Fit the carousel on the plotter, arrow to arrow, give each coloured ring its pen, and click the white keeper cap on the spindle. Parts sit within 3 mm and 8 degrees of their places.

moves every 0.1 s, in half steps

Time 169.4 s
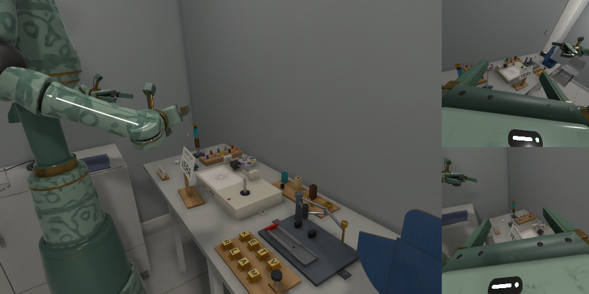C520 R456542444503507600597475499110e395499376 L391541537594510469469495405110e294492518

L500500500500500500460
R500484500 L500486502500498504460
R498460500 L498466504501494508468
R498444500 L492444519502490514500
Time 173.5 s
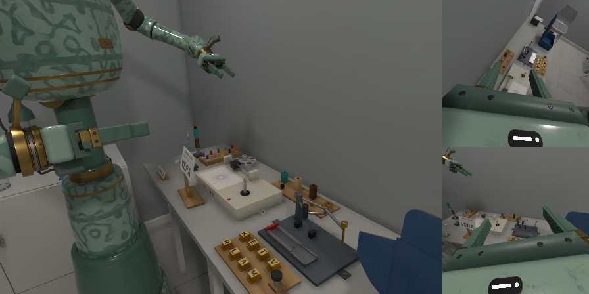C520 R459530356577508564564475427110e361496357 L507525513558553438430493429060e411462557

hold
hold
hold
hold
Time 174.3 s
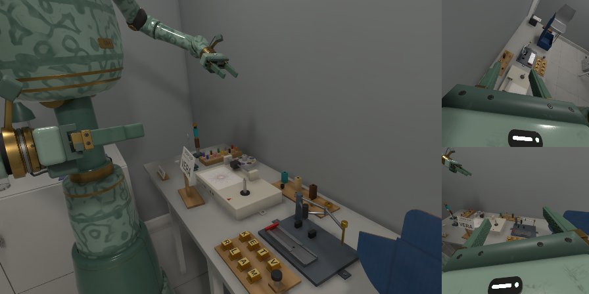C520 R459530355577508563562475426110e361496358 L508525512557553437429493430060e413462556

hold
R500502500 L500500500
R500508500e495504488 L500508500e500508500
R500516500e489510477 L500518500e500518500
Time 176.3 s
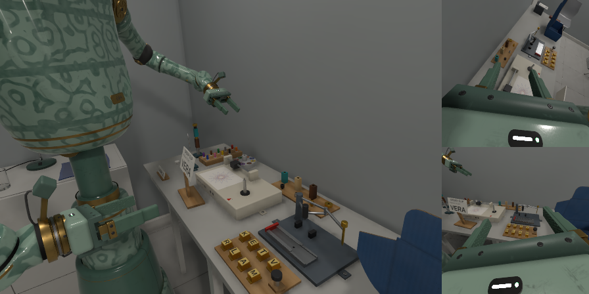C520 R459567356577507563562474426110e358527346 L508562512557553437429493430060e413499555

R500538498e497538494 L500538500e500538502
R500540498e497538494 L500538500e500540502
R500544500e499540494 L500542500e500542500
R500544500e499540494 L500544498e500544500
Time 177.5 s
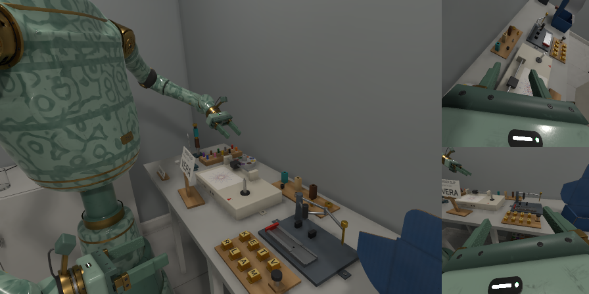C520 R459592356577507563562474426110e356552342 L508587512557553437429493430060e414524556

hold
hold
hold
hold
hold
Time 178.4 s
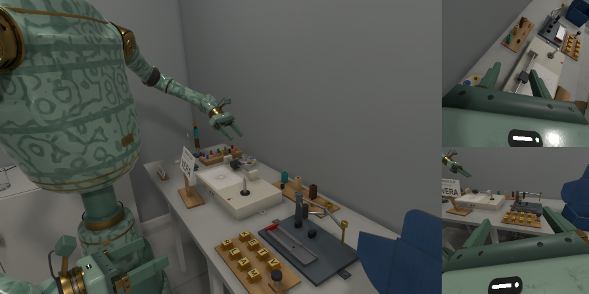C520 R459593355577507563562474426110e356552341 L512592522557563447435494424060e417522558

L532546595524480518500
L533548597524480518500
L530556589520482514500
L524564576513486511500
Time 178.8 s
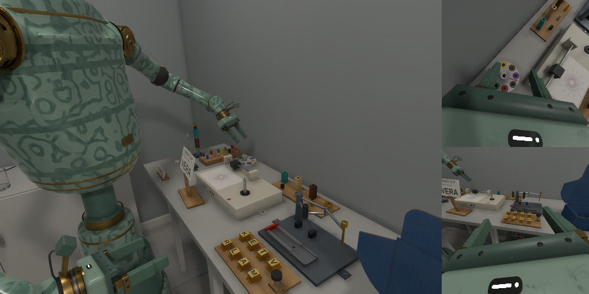C520 R459593355577507563562474426110e356552341 L519604541555575464446499416060e427522556

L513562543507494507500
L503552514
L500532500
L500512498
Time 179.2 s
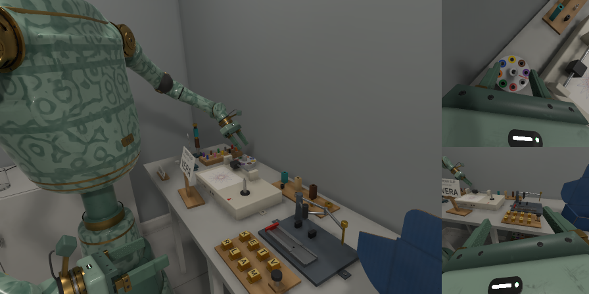C520 R459593355577507563562474426110e356552341 L520613545554577466447499415060e432530550

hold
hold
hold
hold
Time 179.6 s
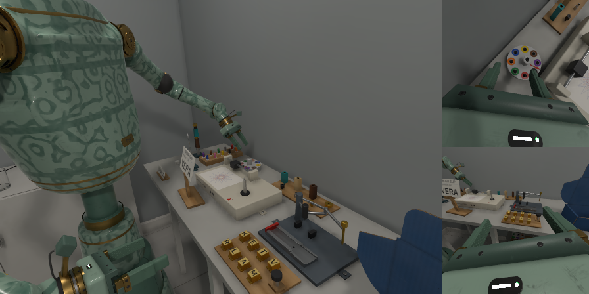C520 R459593355577507563562474426110e356552341 L520613545554577467447500415060e432530550

L504500485502502502500
L511500471505506506500
L519502454507510509500
L522506443507512511500
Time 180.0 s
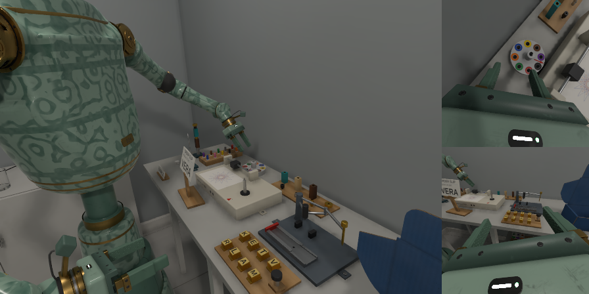C520 R459593356577507563562474426110e356552341 L523613537548581467443500418060e435529549

L517516454505508508500
L511520473502504504500
L503514488
hold
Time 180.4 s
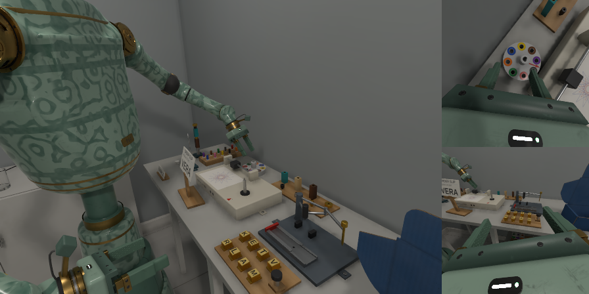C520 R459593356577507563562474426110e356552341 L525616532545583467441500420060e440531546

L500502500
hold
hold
hold
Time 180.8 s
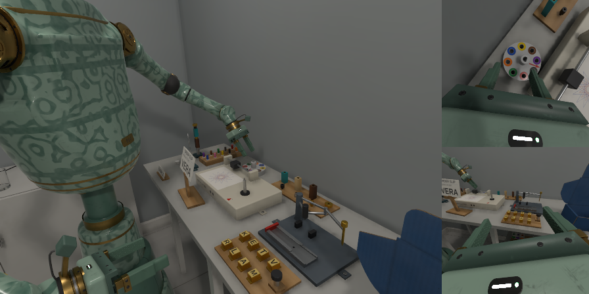C520 R459593355577507563562474426110e356552341 L526617532545583467441500420060e440532546

L500498498500490502500
L504500496501480506500
L505500491501472508500
L507500491501466508500
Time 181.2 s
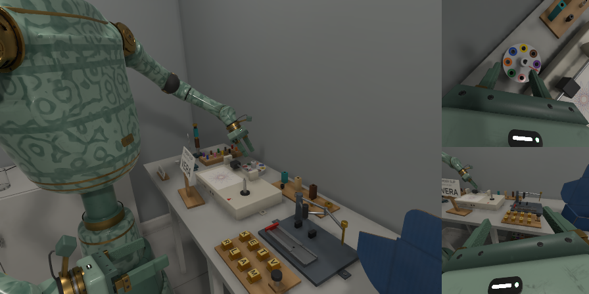C520 R459593355577507563562474426110e356552341 L526617531546585474454498411060e440530547

L505500491501464508500
L505500491501464510500
L505500489501462510500
L507500489501462510500
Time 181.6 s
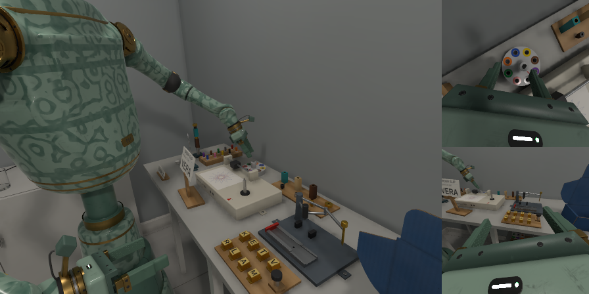C520 R459593356577507563562474426110e356552341 L528617529546588487480496402060e442530547

L505502489501462510500e504518483
L505500489503462508500
L503500490503462508500
L505500489501462508500
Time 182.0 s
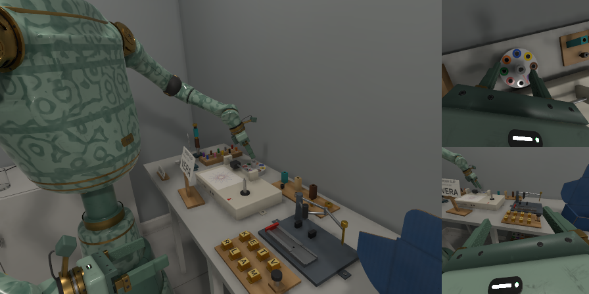C520 R459593356577507563562474426110e356552341 L529617526542591500507497400060e443533543

L505502489501462510500
L505500489501464510500
L503500490501464510500
L503500488501464510500e526504477
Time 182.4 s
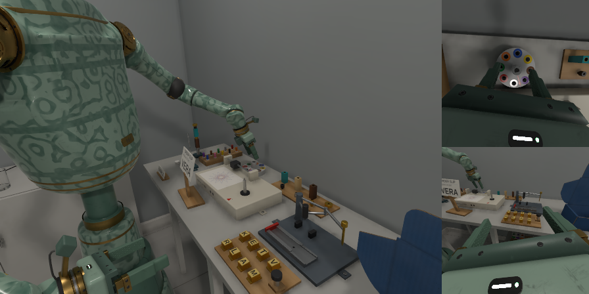C520 R459593355577507563562474426110e356552341 L530617524534593510534498406060e447536538

L501498490501468508500e529494485
L501498492501476506500e525490489
L500500498502486504500e515494494
L500500500
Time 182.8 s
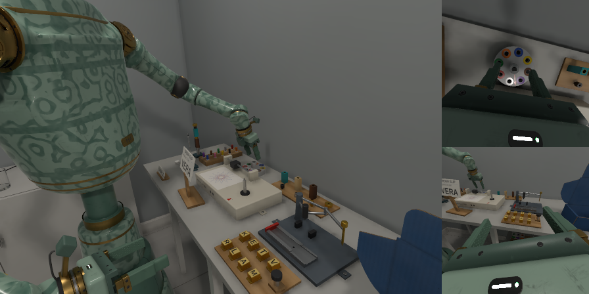C520 R459593356577507563562474426110e356552341 L530617523528595516548500412060e452534536

L500500500500500500500
hold
L498500500
hold
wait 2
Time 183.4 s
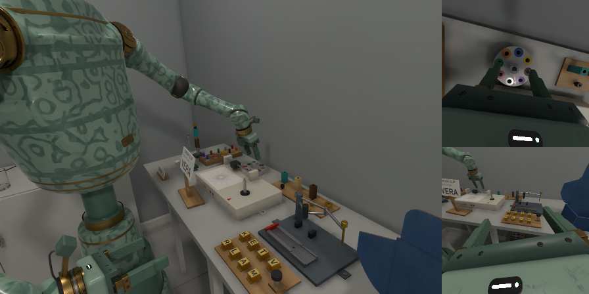C520 R459593355577507563562474426110e356552341 L530617523529595516548500412060e452534536

L500512500
L500526500e509502489
L498536498e510504483
L500540498e510508479
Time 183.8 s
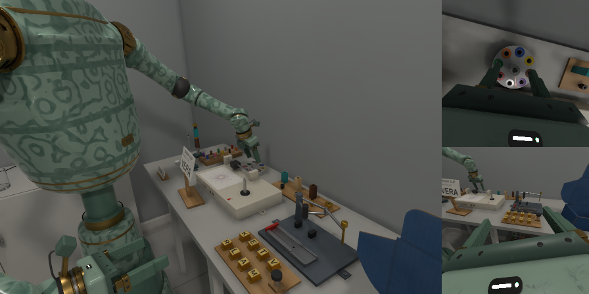C520 R459593355577507563562474426110e356552341 L530622523528595516548500412060e453535533

L498536498e510510481
L500524500e509506487
L500512500
L500504500
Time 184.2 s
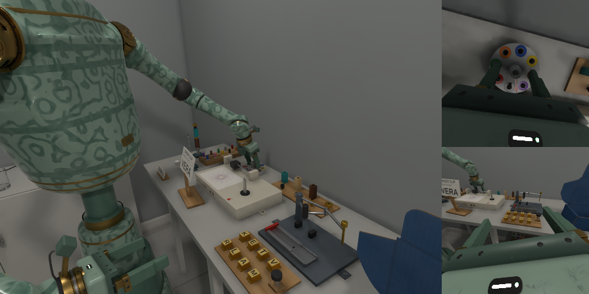C520 R459593355577507563562474426110e356552341 L530628522528595516548500412060e455537530

hold
hold
L500498500500500500460
L500498500500500500460
L500500500500500500460
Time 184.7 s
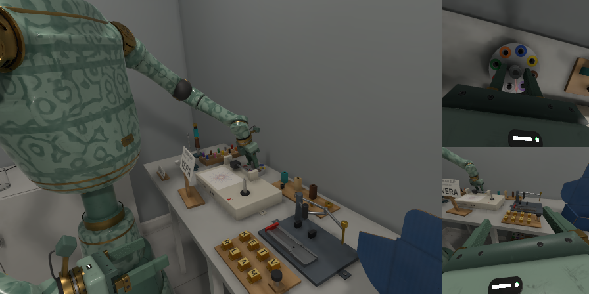C520 R459593355577507563562474426110e356552341 L530628522528595516548500412023e455537530

L500500500500500500477
hold
hold
L500496500
L500472500
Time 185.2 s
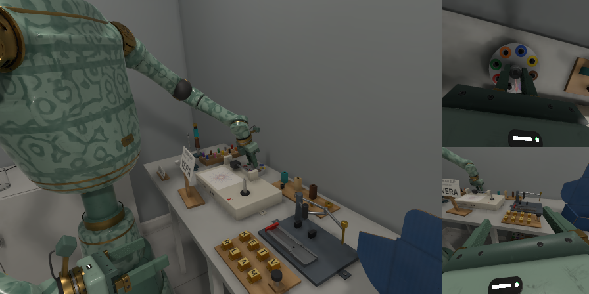C520 R459593355577507563562474426110e356552341 L530627522528595516548500412023e455537530

L500444500
L498414502
L496400500498502500500
L494414499492512497500
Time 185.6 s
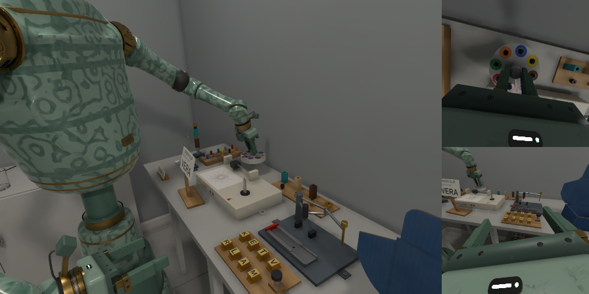C520 R459593356577507563562474426110e356552341 L529609522529594514546499411023e453528540

L494438497485522494500
L492454497483528490500
L491464495481532488500
L487470493478532486500
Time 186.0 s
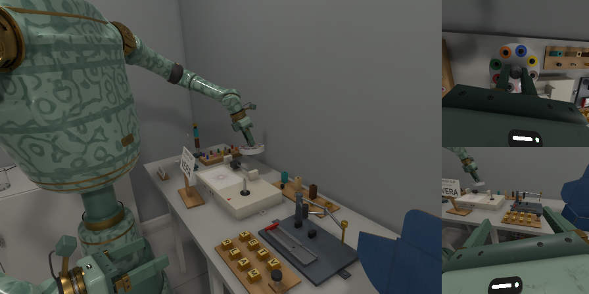C520 R459593356577507563562474426110e356552341 L528600522537593495526485405023e447521549

L485472494478532486500
L483472492480532486500
L481474492480532486500
L479476492480532484500
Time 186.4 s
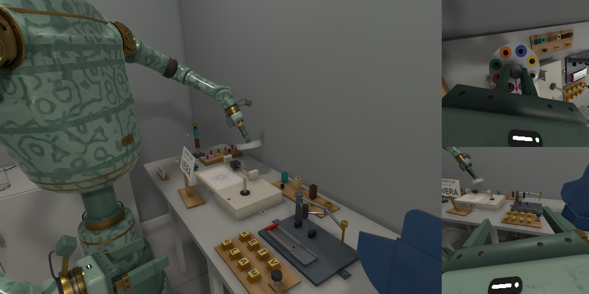C520 R459593356577507563562474426110e356552341 L524595520543586473501469405023e440514556

L475478491480532482500
L471478489482530478500
L466480486483526476500
L459484476485520471500
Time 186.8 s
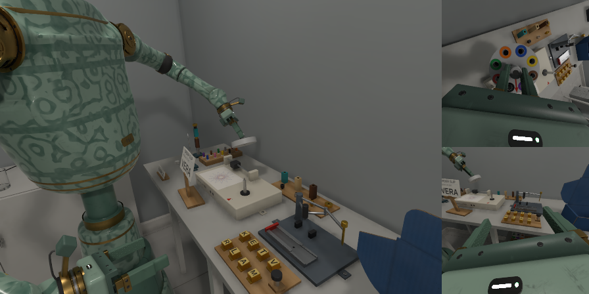C520 R459593356577507563562474426110e356552341 L517591517548574453476460412023e434509560

L454486467488512467500
L453492459496496466500
L458496448503482470500
L469496439506474479500e502498500
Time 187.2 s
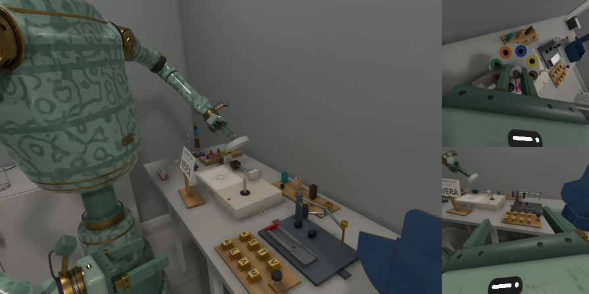C520 R458593356577507563562474426110e356552341 L508589508567560456473465410023e426508562

L481496438507472487500e513514493
L489500433508472497500
L495498414507470505500
L501498401508472515500
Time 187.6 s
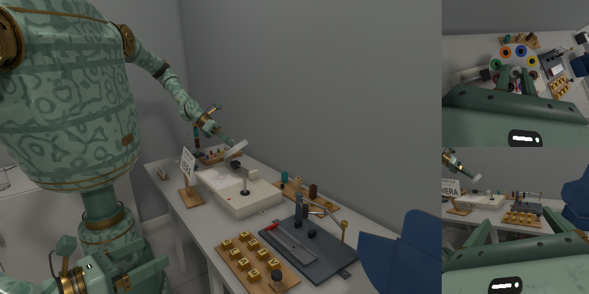C520 R459593356577507563562474426110e357552341 L506589491574562475493470405023e429516558

L509498394509478525500
L515498398511484531500
L516498408514488535500
L516500422514490537500
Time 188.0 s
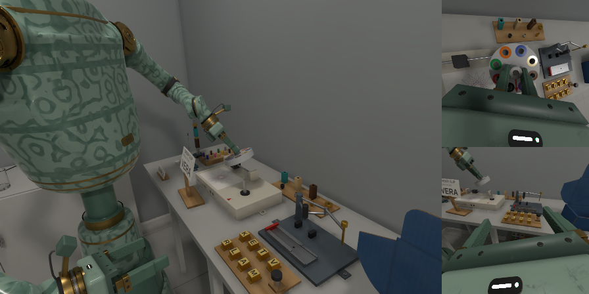C520 R459593356577507563562474426110e356552341 L509589471560579489510480403023e441534543

L515504432516492536500
L514508444518494534500
L511510457518494534500
L508516465515494529500
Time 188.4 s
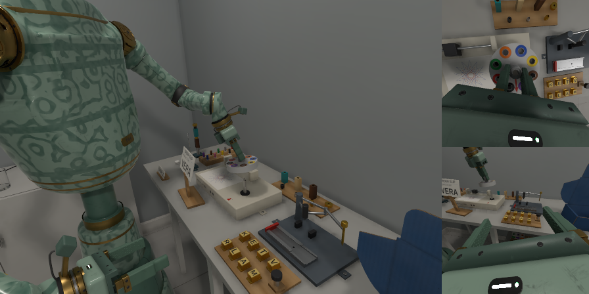C520 R459593355577507563562474426110e356552341 L512591459538593503518496402023e455542524

L507526473510496519500
L504528483505498510500
L501516494
hold
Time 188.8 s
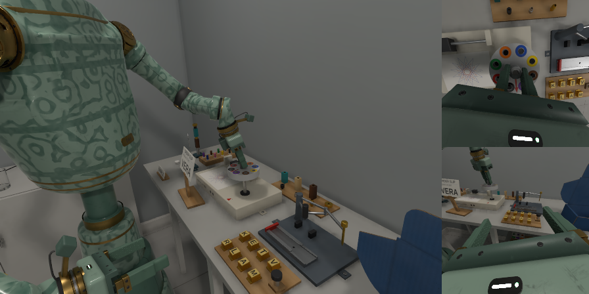C520 R459593355577507563562474426110e356552341 L513595456532595506519500402023e458544515

hold
hold
L500498500
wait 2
L502498482
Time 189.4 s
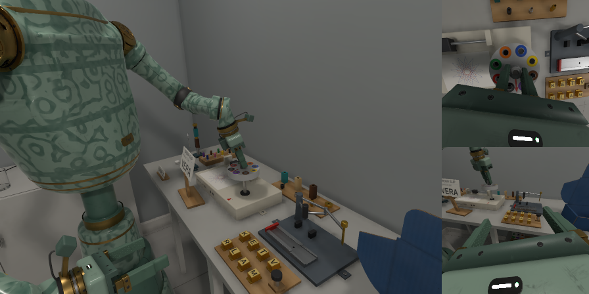C520 R459593356577507563562474426110e356552341 L513595456532595506519500402023e458544515

L506496461
L509494437e515514438
L511494418
L512494410500500500500
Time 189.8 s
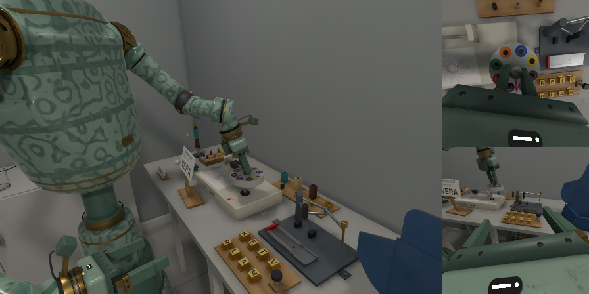C520 R459593355577507563562474426110e356552341 L515595441532595507519500402023e461546503

L513492412
L509494431500500500500
L505496451
L503496475
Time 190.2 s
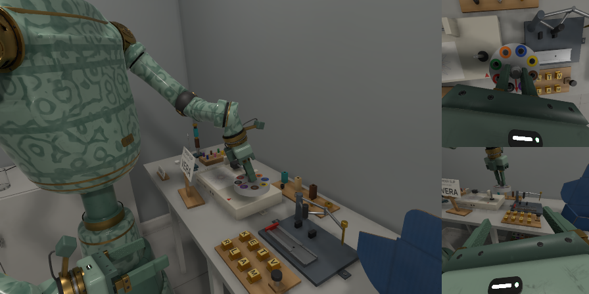C520 R459593355577507563562474426110e356552341 L517594428531595507519501402023e465545489

hold
hold
hold
hold
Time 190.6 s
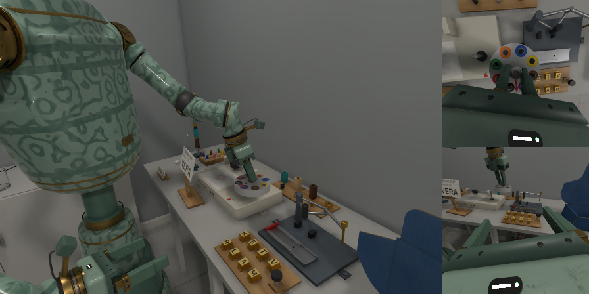C520 R459593355577507563562474426110e356552341 L517594428531595507519501402023e465545488

L496502517
L494504537
L491506561
L488508580500498502500
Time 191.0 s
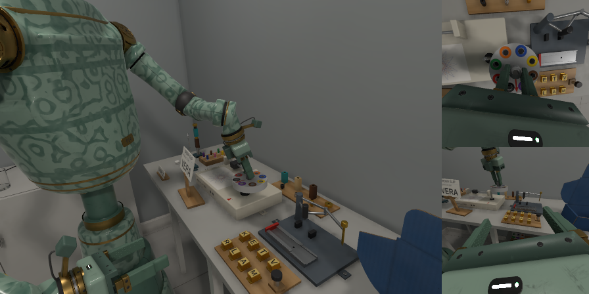C520 R459593355577507563562474426110e356552341 L516595437531595507520500402023e464545495

L487510588
L487510586
L489508570
L493506547
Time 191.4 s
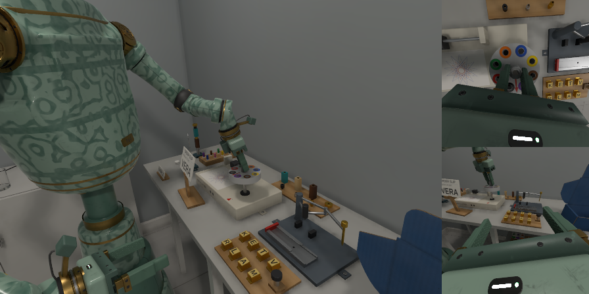C520 R459593356577507563562474426110e356552341 L514597453531595507520501402023e459545511

L497510525
L499514508
L498518502
L498520498
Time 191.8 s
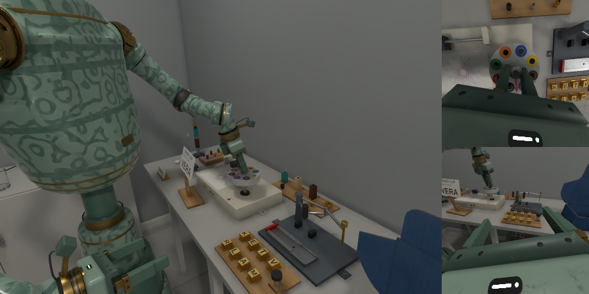C520 R459593355577507563562474426110e356552341 L513601455531595507520501402023e458545513

L500522500
L500522500
L500512500
L498504502
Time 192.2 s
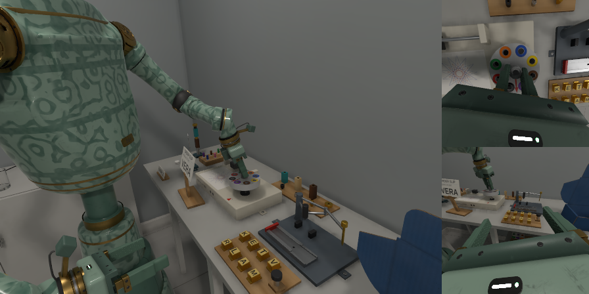C520 R459593355577507563562474426110e356552341 L513604455531595507520500402023e457546512

hold
hold
L500518500
L500536500
L498542500
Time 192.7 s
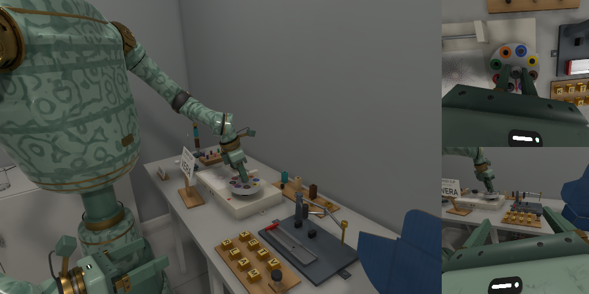C520 R459593355577507563562474426110e356552341 L513609455530595507520501402023e457547511

L498538500
L498532500
L498522502
L498512502
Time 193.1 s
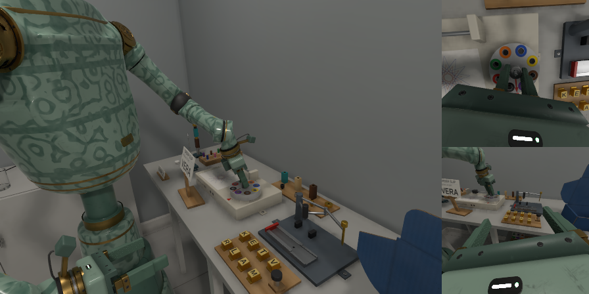C520 R458593355577507563562474426110e356552341 L513614455531595507520501402023e456548510

hold
hold
L498514502500498500513
hold
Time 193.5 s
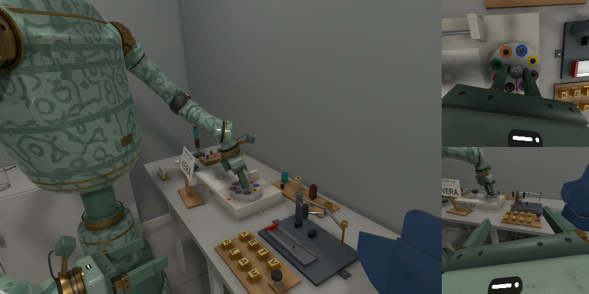C520 R458593355577507563562474426110e356552341 L513616455531595507521501402036e456548510

hold
hold
L500488500
L500464500
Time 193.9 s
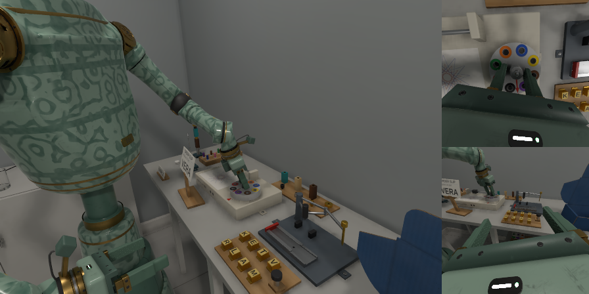C520 R459593355577507563562474426110e356552341 L513614455531595507521500402036e456548510

L500446504497496506500
L499444512492490515500
L499450526486486520500
L503454544480484522500
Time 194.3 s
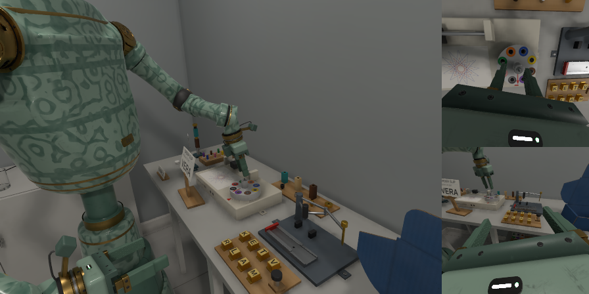C520 R459593355577507563562474426110e356552341 L513603459521598502528496404036e457545515

L505460566474484521500
L507468584471486513500
L508480596470490503500e457472585
L509488600473492495500
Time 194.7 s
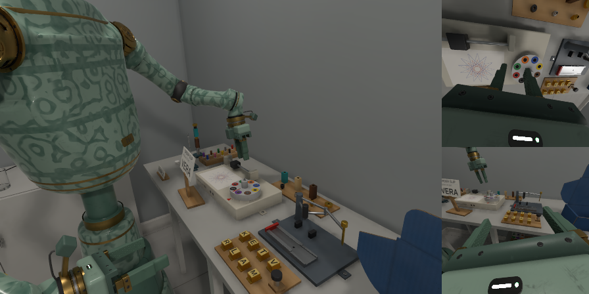C520 R459593356577507563562474426110e356552341 L515597477514597483537479410036e453538531

L507496602478490486500
L507500604484490480500
L505506606491490475500
L503510606499488472500
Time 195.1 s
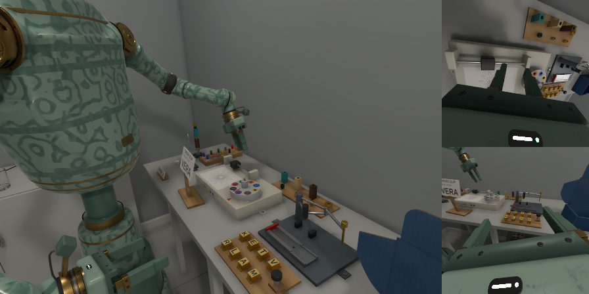C520 R459593356577507563562474426110e356552341 L516598499530592475539464415036e439531546

L499514607503486472500e438468545
L497518605509486471500
L493522607515484472500
L490524608518482476500
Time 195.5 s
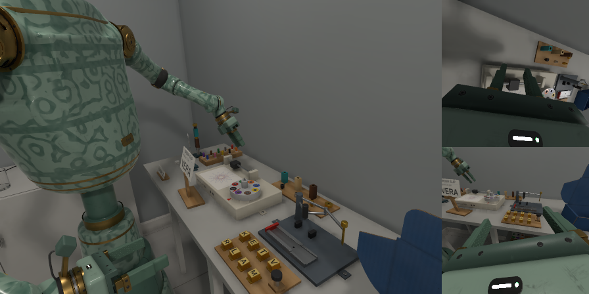C520 R459593355577507563562474426110e356552341 L515602522550585486541462417036e428525555

L485524606520480482500e452504507
L481526607525478485500
L477524603527476489500
L475522599528474495500
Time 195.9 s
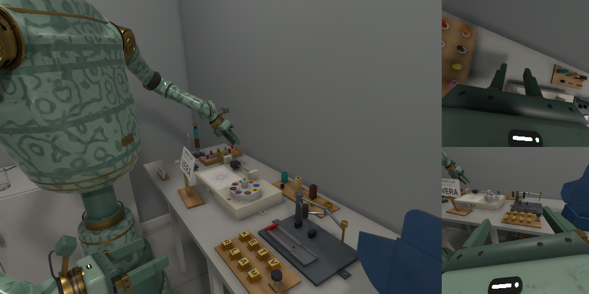C520 R459593356577507563562474426110e356552341 L511607545559580509550472418036e418526555

L474520593528472499500
L473518587526472503500
L475518581525472507500e487534477
L476520573523472512500
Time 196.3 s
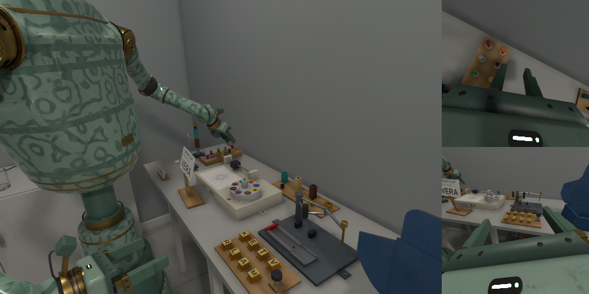C520 R459593356577507563562474426110e356552341 L505611563552578534566489426036e414532552

L478524557519476512500
L486530536513482511500
L492528517509488509500
L496514504
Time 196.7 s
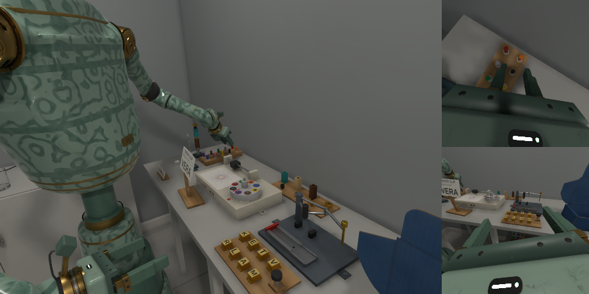C520 R459593356577507563562474426110e356552341 L503617570542578547574500433036e416537547

hold
hold
L500500500
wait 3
L502510504500498500490
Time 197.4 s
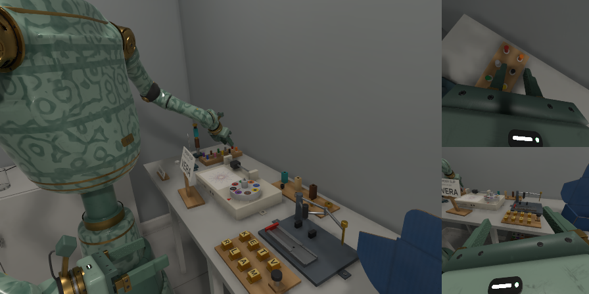C520 R459593355577507563562474426110e356552341 L503617570542578547575500433036e416538547

L505524508
L505534508
L503538506
L502534504
